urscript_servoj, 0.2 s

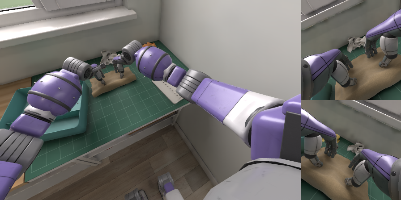R joints 77 15 -46 61 39 -53 23, 679 -60 32, 1 21 -98, 98 18 5, 34, tips 15 22 124, 21 72 126, 4 72 125, -13 72 122. L joints 78 15 -55 68 27 -58 50, 668 36 32, 5 -20 -98, -100 -4 -4, 34, tips 15 -23 124, 21 -72 125, 4 -72 125, -12 -72 122. Torso joints 430. Base. Head -23 56. Camera 151 -28 500, 51 -22 -83, -40 -92 0
servoj([1.3361, 0.2662, -0.7952, 1.0685, 0.6782, -0.9292, 0.3949]) # right
rq_move(164) # right
set_thumb([0.015, 0.022, 0.124]) # right
set_index([0.021, 0.072, 0.126]) # right
set_middle([0.004, 0.072, 0.125]) # right
set_ring([-0.013, 0.072, 0.122]) # right
servoj([1.3551, 0.2640, -0.9581, 1.1782, 0.4682, -1.0084, 0.8793]) # left
rq_move(164) # left
set_thumb([0.015, -0.023, 0.124]) # left
set_index([0.021, -0.072, 0.125]) # left
set_middle([0.004, -0.072, 0.125]) # left
set_ring([-0.012, -0.072, 0.122]) # left
set_torso([0.430])
set_base([0.000, 0.000, 0.0000])
set_head([-0.4088, 0.9835])

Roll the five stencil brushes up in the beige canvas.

servoj([1.3066, 0.2947, -0.7924, 1.1420, 0.6641, -0.9543, 0.4250]) # right
rq_move(161) # right
set_thumb([0.015, 0.021, 0.124]) # right
set_ring([-0.012, 0.072, 0.122]) # right
servoj([1.3324, 0.2827, -0.9577, 1.2363, 0.4540, -1.0323, 0.9021]) # left
rq_move(159) # left
set_thumb([0.014, -0.021, 0.125]) # left
set_index([0.021, -0.073, 0.125]) # left
set_middle([0.004, -0.073, 0.125]) # left
set_ring([-0.012, -0.072, 0.121]) # left
